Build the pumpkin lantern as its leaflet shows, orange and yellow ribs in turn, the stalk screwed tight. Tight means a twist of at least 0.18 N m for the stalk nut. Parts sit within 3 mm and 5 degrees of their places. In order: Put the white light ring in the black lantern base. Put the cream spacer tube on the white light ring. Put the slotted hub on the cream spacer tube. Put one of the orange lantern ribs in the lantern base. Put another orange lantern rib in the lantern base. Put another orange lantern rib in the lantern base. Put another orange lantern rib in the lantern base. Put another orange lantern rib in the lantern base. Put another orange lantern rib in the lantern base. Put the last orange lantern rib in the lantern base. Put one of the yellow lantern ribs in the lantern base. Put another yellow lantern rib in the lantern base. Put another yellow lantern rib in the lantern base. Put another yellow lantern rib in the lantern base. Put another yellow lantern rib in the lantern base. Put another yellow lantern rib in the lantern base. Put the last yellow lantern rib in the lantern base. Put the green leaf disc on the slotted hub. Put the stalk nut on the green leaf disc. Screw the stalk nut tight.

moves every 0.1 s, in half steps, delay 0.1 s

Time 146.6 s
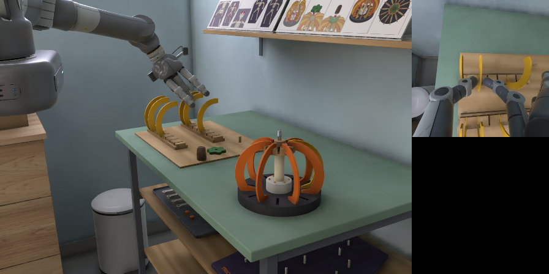C516 R482574618551585513539490408009t500483676i530625657m500515678r470624657e392495529

Rt500505500m500494500
Rt500505500m500494500
Rt500501500m500498499
Rt500503498i500498502m500494497r500498502
Rt500506497i500493506m500490495r500493506e507482503
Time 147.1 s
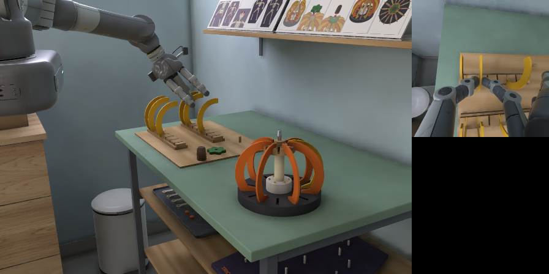C516 R482574618551585513539490408001t500487676i530625657m500511679r470624657e392495529

Ri500493506m500489495r500493506e508464501
Rt500507497i500492506r500492506
Ri500492506r500492506
Ri500492506r500492506
Ri500492505r500492505
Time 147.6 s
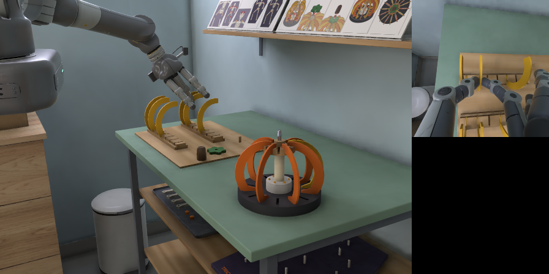C516 R482574618551585513539490408000t500488675i530612667m500510678r470612667e393491530

Ri500492505r500492505
Ri500492505r500492505
Ri500492505r500492505
Ri500492504r500493504
hold
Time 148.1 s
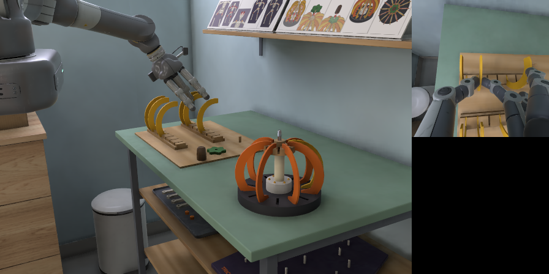C516 R482574618551585513539490408000t500488675i530601674m500510678r470601674e393491530

hold
Ri500497501r500498501
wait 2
R500490500
R502476499
R502462499
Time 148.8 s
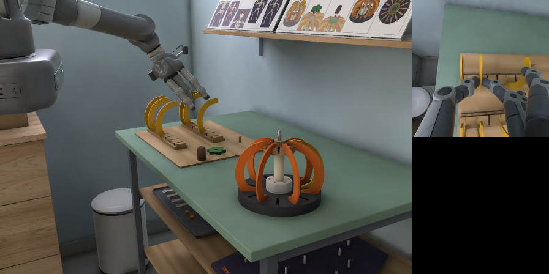C516 R482573618551585513539490408000t500488675i530595676m500510678r470597676e393491530

R500452497
R500436493500498500500e554346489
R502418486500496500500e634262465
R499382478503488500500e610258447
R489340474506480498500e575262426
